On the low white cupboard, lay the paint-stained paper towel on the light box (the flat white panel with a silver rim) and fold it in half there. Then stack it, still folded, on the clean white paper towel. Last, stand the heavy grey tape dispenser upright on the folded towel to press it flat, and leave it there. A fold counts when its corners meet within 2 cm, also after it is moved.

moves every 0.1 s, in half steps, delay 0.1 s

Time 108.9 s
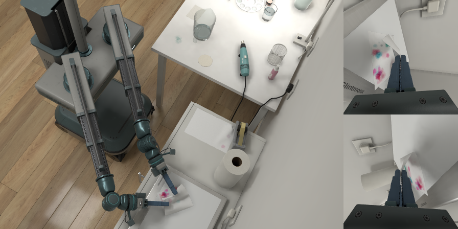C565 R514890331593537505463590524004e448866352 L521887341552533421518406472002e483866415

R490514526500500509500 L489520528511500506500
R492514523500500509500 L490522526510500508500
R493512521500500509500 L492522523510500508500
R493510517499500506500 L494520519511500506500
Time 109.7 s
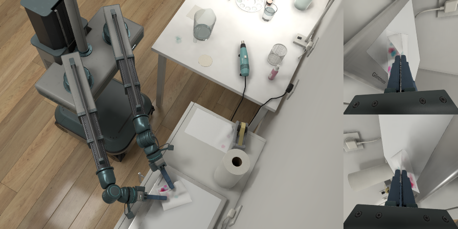C565 R512894337589545504455586524004e448866358 L519894347549545425524411462002e482866419

hold
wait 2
L498496504500500500510
L495494504498500499508
L492492510
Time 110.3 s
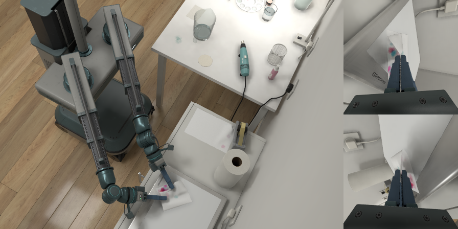C565 R511895337589545504455586524004e448866358 L518894347549545425524411462002e482866419

L491492516
L486492525498500499500
L483488527496502498500
L488476518491512495500
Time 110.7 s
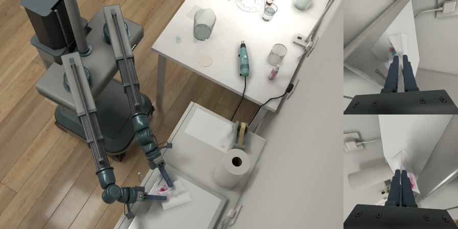C565 R511895337589545504455586524004e448866358 L517894350549544425524410463010e480866422

L498466504486524492497
L506468489488530493500
L507474479489532494495
L512482470493532496500
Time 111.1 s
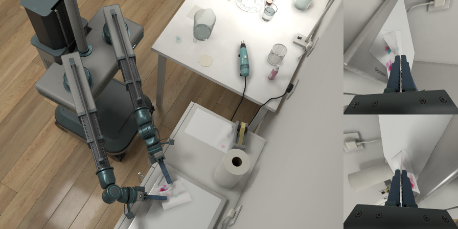C565 R512895337589545504455586524004e448866358 L516889351540536416515407467003e484866429

L513490464496532498500
L512496457500532500500
L510500453502534501500
L504504447504538502500
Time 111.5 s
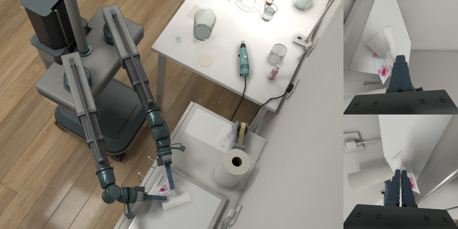C565 R511895337589545504455586524004e448866358 L519887343520534408507406467000e497866425

L493508446506540501500
L484516446510538499500
L485526457514530499500
L489534471519522499500
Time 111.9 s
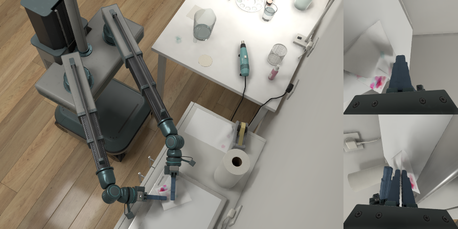C565 R511895337589545504455586524004e448866358 L518891330493539408496408461000e513866410

L492532486517512498500
L497524496515504497500
L499512502
hold
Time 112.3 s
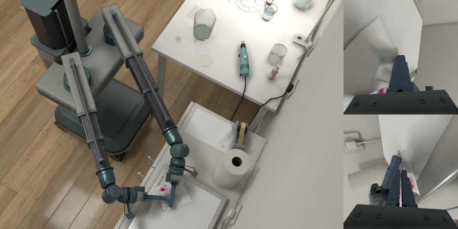C565 R511895337589545504455586524004e448866358 L516897327487549414492413452000e515866405

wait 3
R501498503
R499498506
R496498511
R495496513
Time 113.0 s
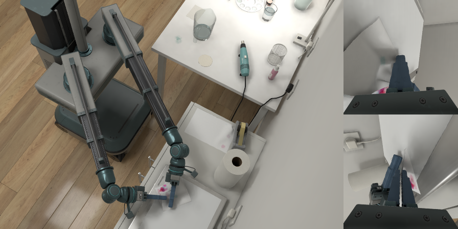C565 R511894338589545504455586524004e447866359 L516897327487549414492413451000e515866405

R495496513
R495498513
R495498513
hold
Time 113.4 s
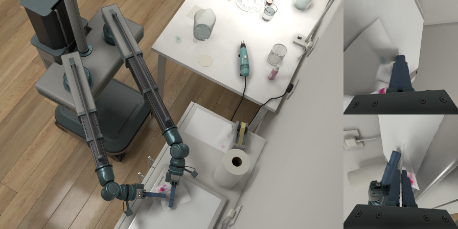C565 R510894340589545504455586524004e446866362 L516897327487549414492413451000e515866405

hold
hold
hold
R497498505
R495498509
